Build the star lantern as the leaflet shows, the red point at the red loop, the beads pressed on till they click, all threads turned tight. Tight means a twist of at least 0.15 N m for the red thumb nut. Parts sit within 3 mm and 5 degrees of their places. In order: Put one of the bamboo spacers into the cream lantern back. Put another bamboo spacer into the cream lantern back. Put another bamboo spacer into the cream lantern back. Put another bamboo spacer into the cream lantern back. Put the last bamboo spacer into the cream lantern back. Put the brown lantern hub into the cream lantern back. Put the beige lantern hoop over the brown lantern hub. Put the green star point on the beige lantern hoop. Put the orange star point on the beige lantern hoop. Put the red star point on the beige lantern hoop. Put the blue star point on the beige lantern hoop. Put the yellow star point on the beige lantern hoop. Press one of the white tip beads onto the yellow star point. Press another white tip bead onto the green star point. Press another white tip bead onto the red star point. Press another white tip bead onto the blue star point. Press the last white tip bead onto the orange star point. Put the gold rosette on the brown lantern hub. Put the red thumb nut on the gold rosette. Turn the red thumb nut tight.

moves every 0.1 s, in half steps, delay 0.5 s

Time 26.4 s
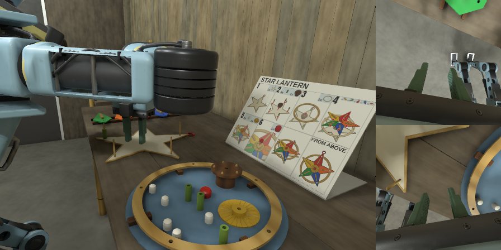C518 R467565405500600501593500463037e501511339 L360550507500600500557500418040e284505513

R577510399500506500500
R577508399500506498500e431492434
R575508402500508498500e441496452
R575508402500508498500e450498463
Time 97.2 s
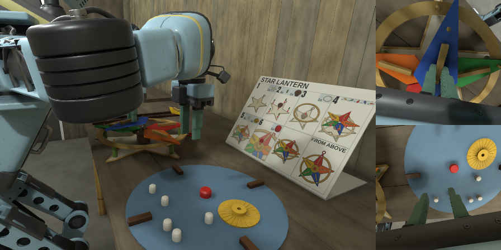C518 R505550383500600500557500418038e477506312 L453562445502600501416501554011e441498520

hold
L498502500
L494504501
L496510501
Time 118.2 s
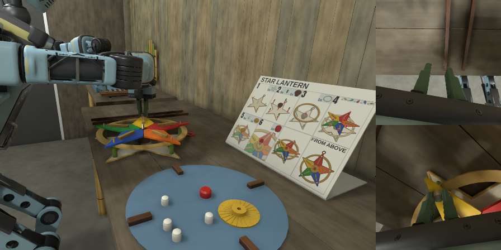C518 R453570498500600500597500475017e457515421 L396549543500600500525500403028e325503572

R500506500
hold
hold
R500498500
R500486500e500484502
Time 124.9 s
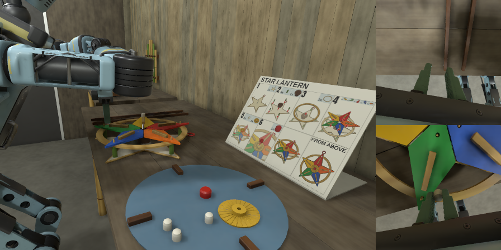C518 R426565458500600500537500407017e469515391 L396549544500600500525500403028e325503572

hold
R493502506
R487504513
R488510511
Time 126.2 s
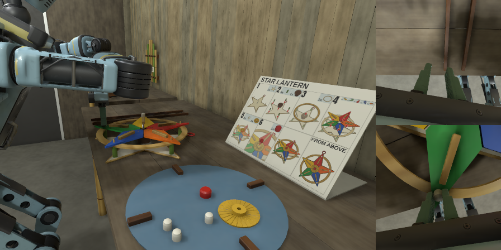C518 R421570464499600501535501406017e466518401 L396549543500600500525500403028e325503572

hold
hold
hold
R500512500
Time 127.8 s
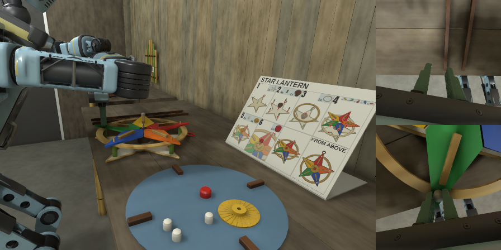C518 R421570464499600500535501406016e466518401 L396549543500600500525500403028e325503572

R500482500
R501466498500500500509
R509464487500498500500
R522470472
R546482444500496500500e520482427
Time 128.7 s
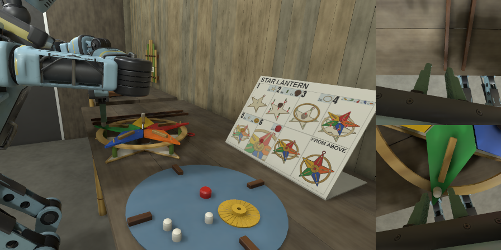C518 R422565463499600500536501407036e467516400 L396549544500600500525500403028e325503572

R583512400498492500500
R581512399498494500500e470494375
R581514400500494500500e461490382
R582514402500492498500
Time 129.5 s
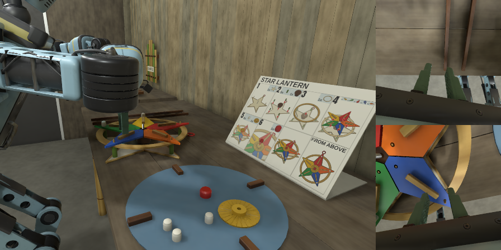C518 R453565426499600500544501410036e467514350 L396549543500600500525500403028e325503572

R581514400500494500500
R583514400500494498500e466492463
R583512400500492498500e475488473
R581510400500492500500
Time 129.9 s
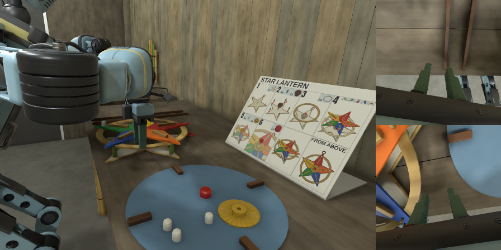C518 R471568405500600501550501413036e456513329 L396549543500600500525500403028e325503572

R582510402500492500500
R582510402498492499500
R577508408498492499500
R559504428
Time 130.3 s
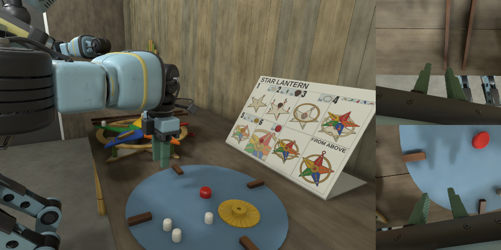C518 R488571383500600500554500416036e448512318 L396549543500600500525500403028e325503572

R540502453500496498500
R520500479
hold
hold
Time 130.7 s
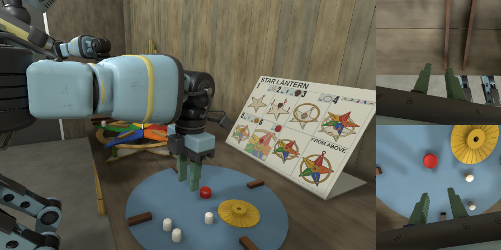C518 R506573361500600500559500419036e445512315 L396549543500600500525500403028e325503572

hold
hold
R502512500
R502524500
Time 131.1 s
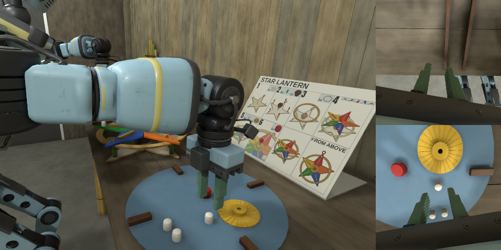C518 R515574350500600500561500421036e446512316 L396549543500600500525500403028e325503572

R500536502
R500542502
R500538500
R498528499500500500464
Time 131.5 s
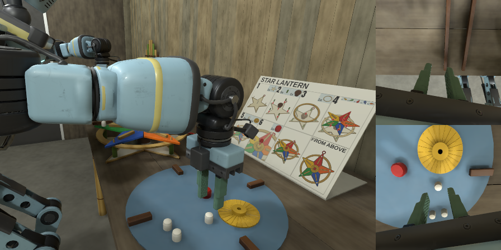C518 R515574350501600500561500421036e446512316 L396549543500600500525500403028e325503572

R500514500
R500506500
hold
hold
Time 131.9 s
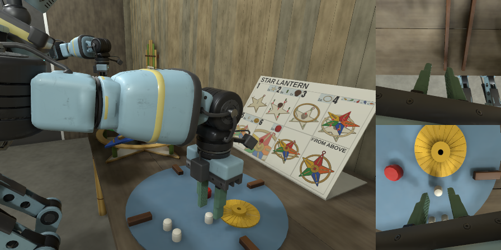C518 R516580350501600500561499421036e447514317 L396549543500600500525500403028e325503572

hold
R499486513
R495472532500498500500e505488505
R491462566500494500500e513486513
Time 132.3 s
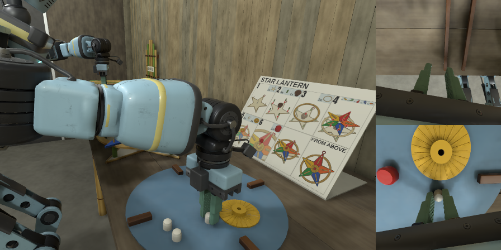C518 R516584350501600500561499421017e447515317 L396549543500600500525500403028e325503572

R488458597500492500500
R485464617498492500500
R486470621500492500500
R484476623500490502500
R485480625500490502500e542496564
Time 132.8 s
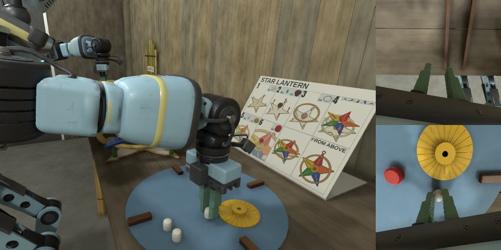C518 R515581353501600500562499421017e448514318 L396549543500600500525500403028e325503572

R485484625500492500500
R485486625502492500500
R483486625502490500500
R485488625500490500500
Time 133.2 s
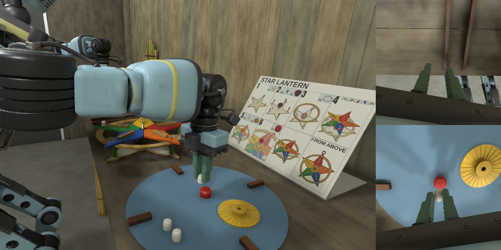C518 R512574376501600499566499425017e454514325 L396549543500600500525500403028e325503572

R485490625500492500500e530496600
R485492625500492500500e525492605
R483492625502492500500e517494607
R483494625502492500500
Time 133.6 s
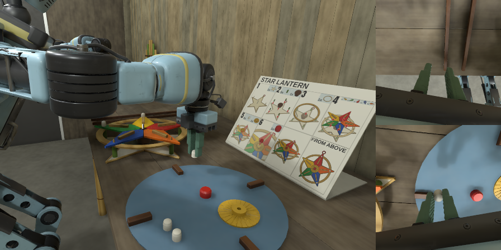C518 R508570403500600500571500430017e463513341 L396549543500600500525500403028e325503572

R485492627502492500500
R485496625500490500500
R484496623500490500500
R485498617501492498500
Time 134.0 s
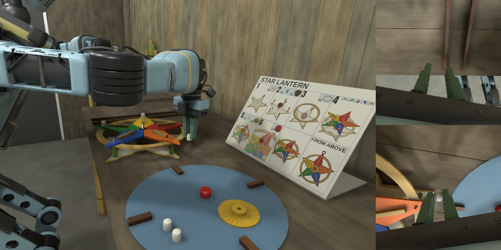C518 R505568430500600500576500435017e470513362 L396549543500600500525500403028e325503572

R488498589501494498500
R493498557e478490563
R498498527
hold
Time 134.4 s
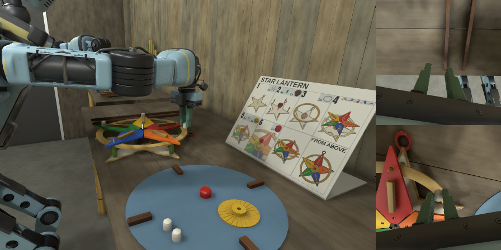C518 R501567457499600500580501440017e470513387 L396549543500600500525500403028e325503572

hold
hold
hold
R492504502
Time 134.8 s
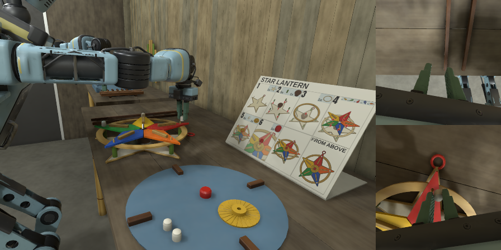C518 R498566477499600500582501443017e464512408 L396549544500600500525500403028e325503572

R486508501
R488512501
R496516501
R500518500
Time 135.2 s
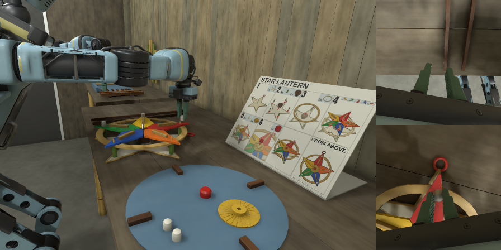C518 R498566478499600500582501443017e463512409 L396549543500600500525500403028e325503572

R500518500
R500516500
R500516500
R500518500500498500500
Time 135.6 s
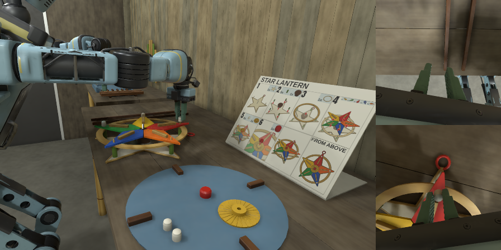C518 R496568478499600500582501443017e464513408 L396549543500600500525500403028e325503572

R500520500
R500522500
hold
hold
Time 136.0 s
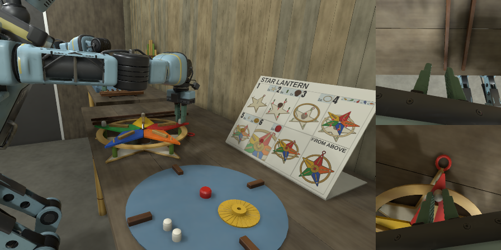C518 R496570478500600501582501443017e464514408 L396549543500600500525500403028e325503572

R500516500
R502508500
R502500500
R500494500
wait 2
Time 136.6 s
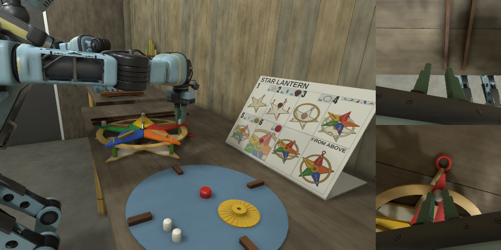C518 R496570478500600501583500444017e464514408 L396549543500600500525500403028e325503572

R502496500
hold
hold
hold
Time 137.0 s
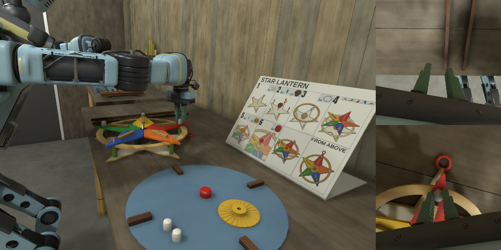C518 R496570478500600501583501444017e464514408 L396549543500600500525500403028e325503572

R498502500
R500506500500500500510
R500506500
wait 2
R500498500
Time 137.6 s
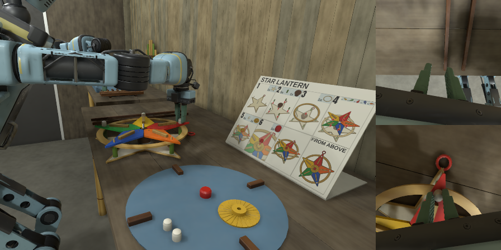C518 R496570478500600501583501444017e464514408 L396549543500600500525500403028e325503572

R500486500
R499472496500500500509
R498470476500498500500
R500478447500494500500e524488439
R499488412500490500500e532488402
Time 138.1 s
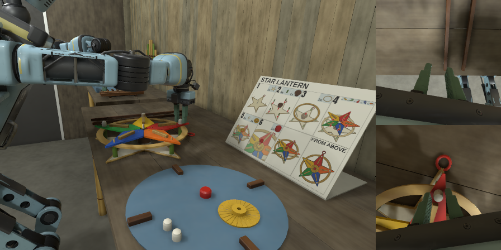C518 R496570478500600501583500444027e464514408 L396549543500600500525500403028e325503572

R497496385499486502500
R497502373499484502500
R497508373500484502500
R496512371500484500500
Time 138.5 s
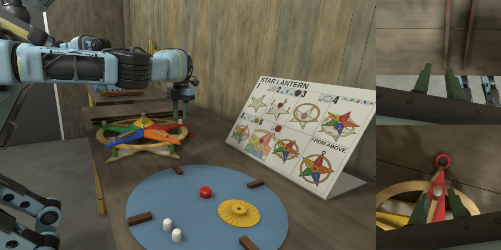C518 R496566476500600501583500444036e465512405 L396549544500600500525500403028e325503572

R496512371498486500500
R498514371499486502500e476502382
R498516373499484502500e469496386
R497514373499484502500
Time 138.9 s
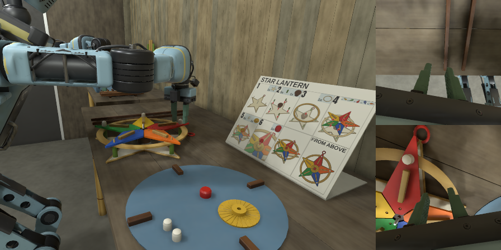C518 R496564454500600500588500452036e471512381 L396549543500600500525500403028e325503572

R495516374499484502500
R497512375500486500500
R498514373500486500500
R498514373500484500500
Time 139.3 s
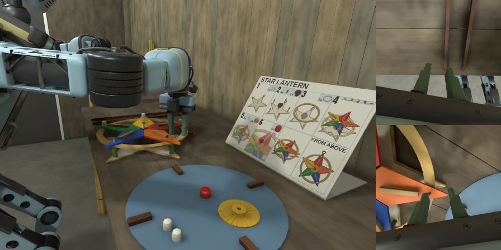C518 R495567427500600500593500462036e468513355 L396549543500600500525500403028e325503572

R497514373498484500500
R497512375498486500500
R497510375500486500500
R497508375500486500500
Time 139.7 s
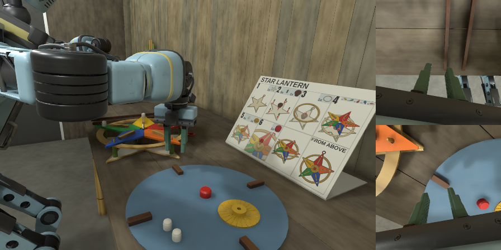C518 R495570400500600500596500473036e458513332 L396549543500600500525500403028e325503572

R496506382498486500500
R499504410499488502500
R501502442500492500500
R500502473
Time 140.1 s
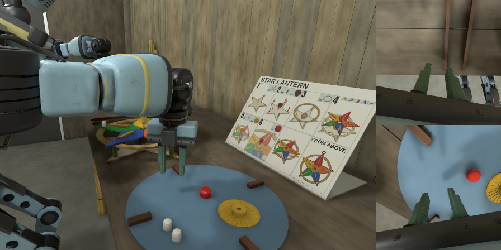C518 R494572372501600500599499485036e444512314 L396549543500600500525500403028e325503572

hold
hold
hold
R502510500
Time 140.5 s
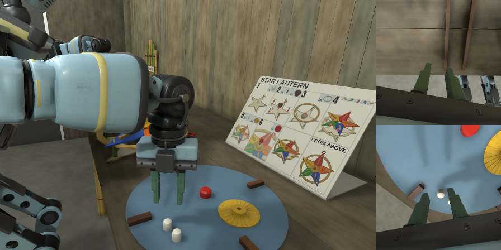C518 R494574348500600499600500495036e432509304 L396549543500600500525500403028e325503572

R502524500
R502536500
R502540501502500500500
R500536500
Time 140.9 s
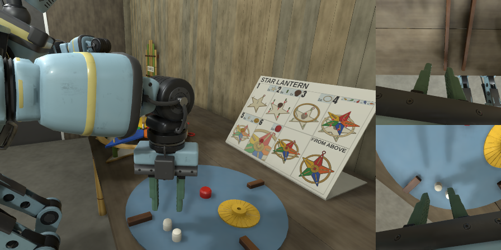C518 R494574344501600500600499496036e430508303 L396549543500600500525500403028e325503572

R500528500500500500464
R500516500
hold
hold
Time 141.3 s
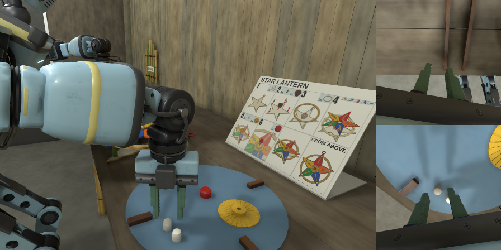C518 R494579344501600500600499496036e430509304 L396549543500600500525500403028e325503572

hold
hold
R491486513500504500500
R481472531500508500500
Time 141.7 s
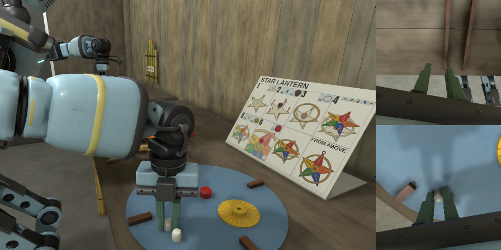C518 R494584344501600500600499496017e431510304 L396549543500600500525500403028e325503572

R463464562500514500500
R445462589500518500500
R436464604500520500500
R433468606500522500500
R431472609500524502500e544504529
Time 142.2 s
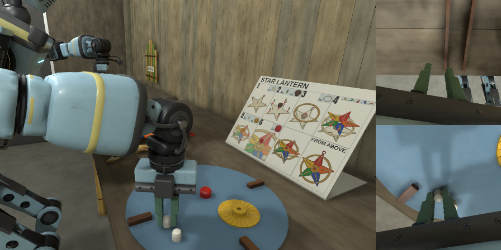C518 R493583346501600500600499494017e431510304 L396549543500600500525500403028e325503572

R434476610500522502500e555502540
R434478612502522501500e562504551
R432482611502522501500e566510562
R432484611500522500500e574510579
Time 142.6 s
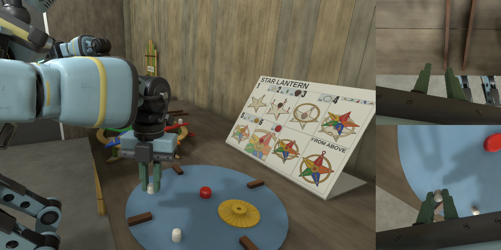C518 R481575365502600500598498481017e433510305 L396549543500600500525500403028e325503572

R432486611500522500500e577512597
R434488610500522502500e573512608
R436492604502522501500e562508615
R449496580502518500500
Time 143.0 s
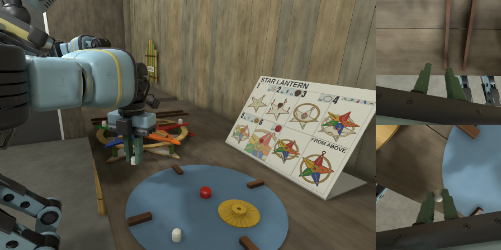C518 R467570389501600500593499464017e443511313 L396549543500600500525500403028e325503572

R467498553502512500500
R486500526
hold
hold
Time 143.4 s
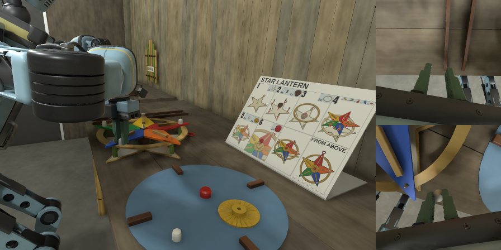C518 R452567413500600500586500450017e459513333 L396549543500600500525500403028e325503572

hold
hold
hold
hold
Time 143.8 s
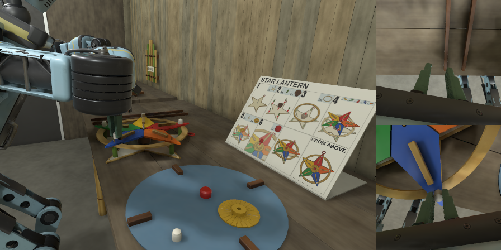C518 R446567423500600501583500444017e466514348 L396549543500600500525500403028e325503572

R502500500
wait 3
R490500502
R484504504
R488510503
R496516501
R500518500500500502500
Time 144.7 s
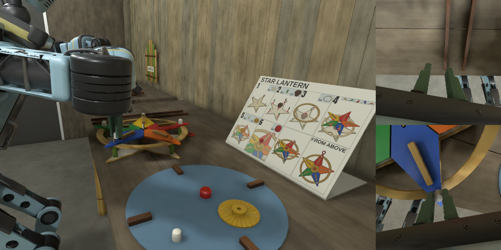C518 R446567423500600501583500444017e466514348 L396549543500600500525500403028e325503572

R500518500
R500516500
R500514500
R500518500
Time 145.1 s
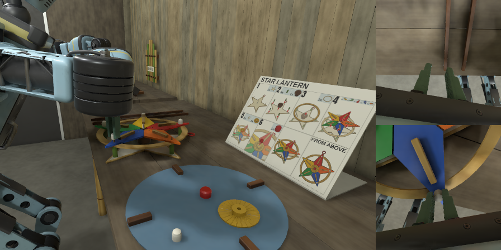C518 R444568423500600501583500444017e466515349 L396549543500600500525500403028e325503572

R500518500
R500520500
R500522500
hold
